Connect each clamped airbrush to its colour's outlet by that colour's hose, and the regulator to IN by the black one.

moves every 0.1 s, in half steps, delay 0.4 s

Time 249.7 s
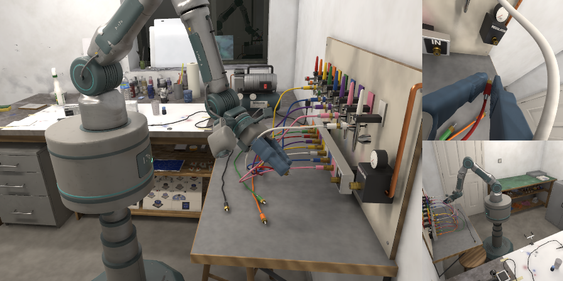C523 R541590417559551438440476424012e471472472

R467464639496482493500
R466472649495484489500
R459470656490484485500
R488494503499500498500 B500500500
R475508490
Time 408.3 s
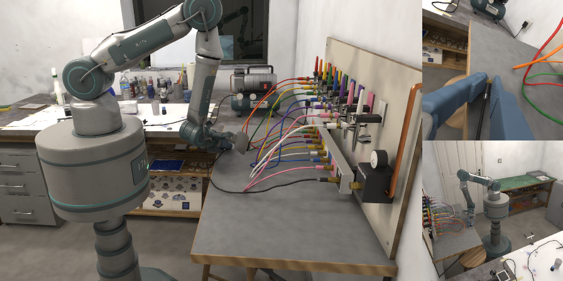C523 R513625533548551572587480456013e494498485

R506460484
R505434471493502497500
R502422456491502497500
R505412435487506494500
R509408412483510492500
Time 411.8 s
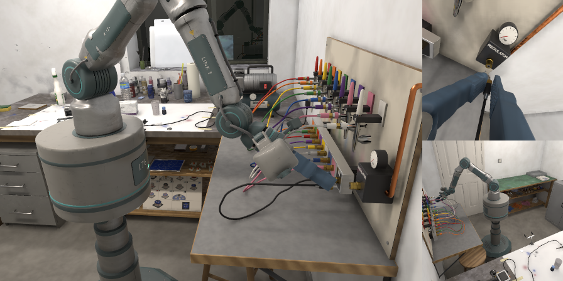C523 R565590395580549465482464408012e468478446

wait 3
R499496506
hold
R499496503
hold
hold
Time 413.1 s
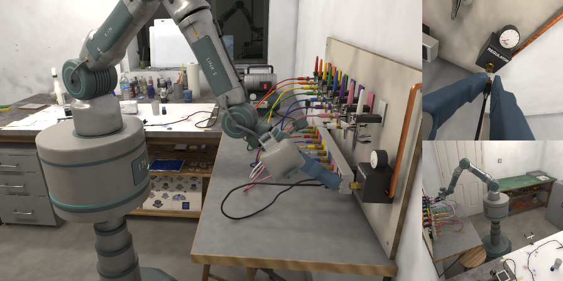C523 R567590395580549465482464408012e470479446

R507496500498500501490
R510496501
R516496499
R521496498
R527496497
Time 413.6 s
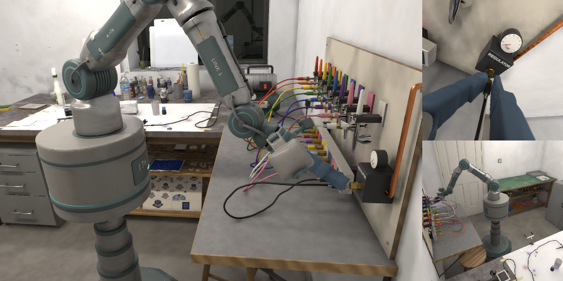C523 R571590395580549466483465408012e471481446

R533494495
R534494494499500496500
R536494493
R539494494
R539494494
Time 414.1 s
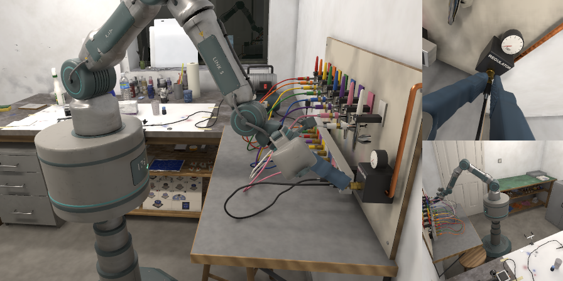C523 R572590395579551466484464408011e472482447

hold
R521494496
R511494498497500492506
R500494500
R491496501
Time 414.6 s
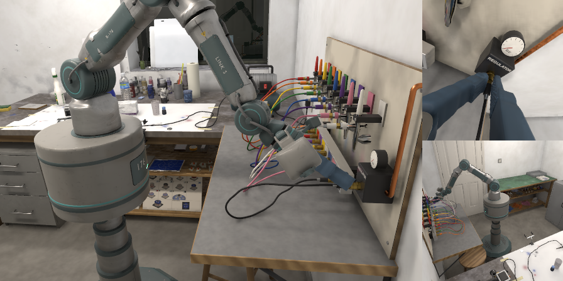C523 R573590395579552467484465408011e473482447

R491496501
hold
hold
hold
hold
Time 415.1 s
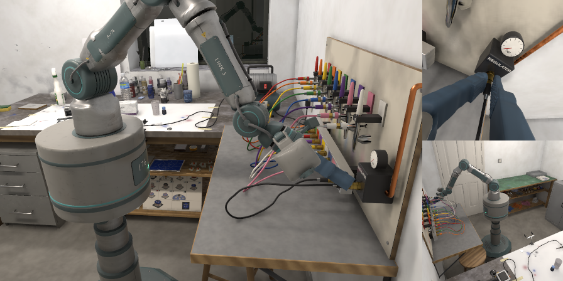C523 R573590395580550467484465408012e472482446

R497496502500500500500
hold
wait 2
R499496503
hold
hold
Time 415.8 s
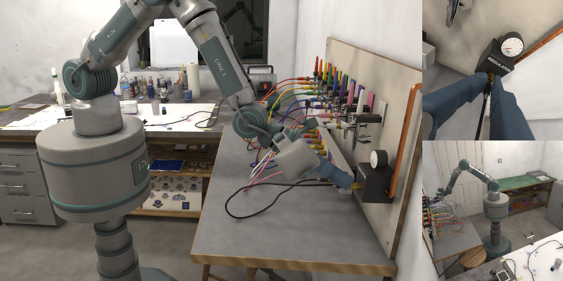C523 R573590395581549467484464408012e472482446

hold
R498496501500500500510
R498496501500500500509
hold
R498498504
R495494503
R481474500
R466454496498502501500
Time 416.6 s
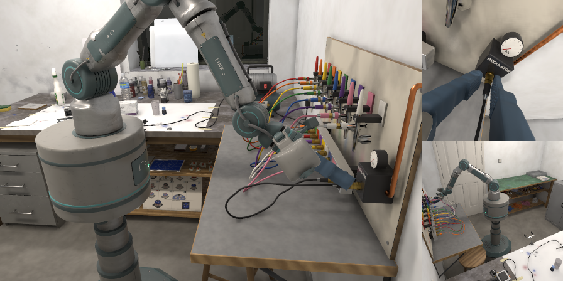C523 R574590395581549467484464408022e472482446

R450446485497502502500
R441452479493502504500
R433456475493502507500
R429456475493504507540
R426452482494504509540
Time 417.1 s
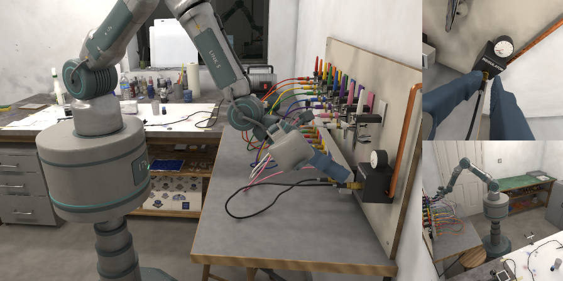C523 R569584394580549466483464408021e469478447

R422450491494504509540
R422446501494504509540
R422444508496504508536
R423442510497504509500
R424446512497504509500
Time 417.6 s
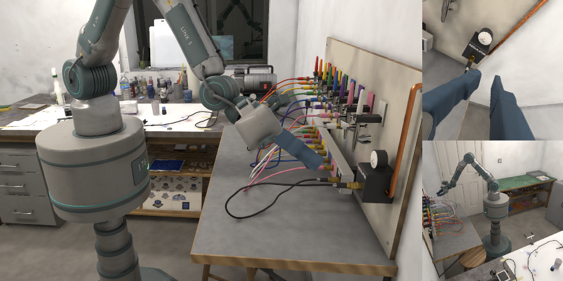C523 R551573388576552461483457411033e456466449

R437454510496504508500
R454466506
R476480504499502503500
hold
hold
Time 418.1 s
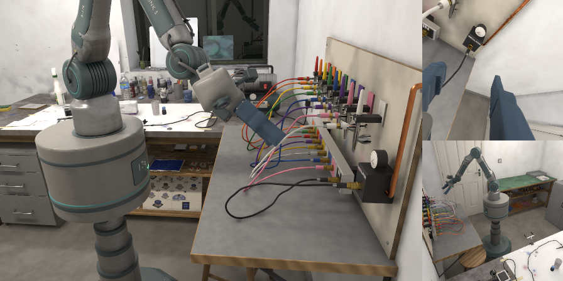C523 R532559390571556456484453413081e439453458

hold
hold
hold
hold
hold
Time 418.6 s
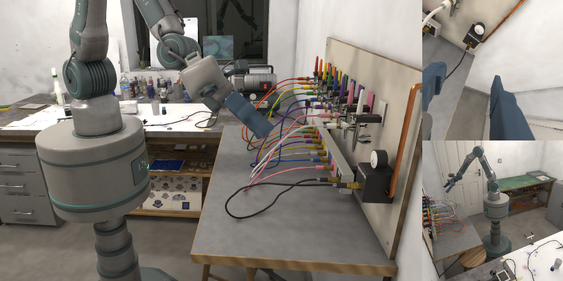C523 R527556390569557455484452414081e434450462

hold
hold
hold
hold
hold
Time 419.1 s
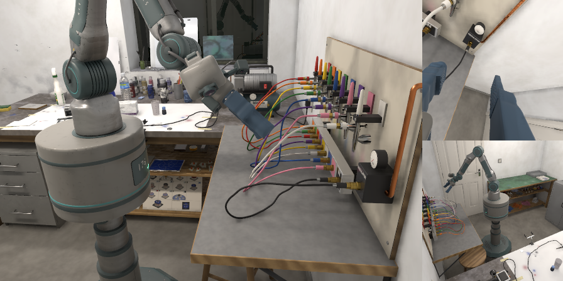C523 R527556390569557455484452414081e434450462

hold
hold
hold
hold
hold
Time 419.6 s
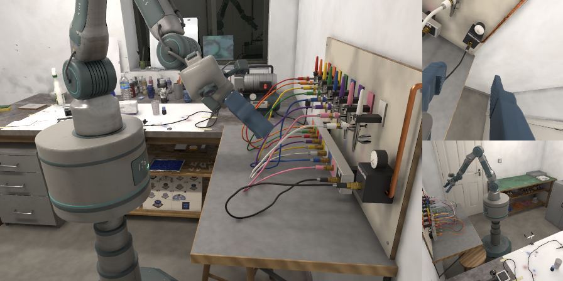C523 R527556390569557455484452414081e434450462

done
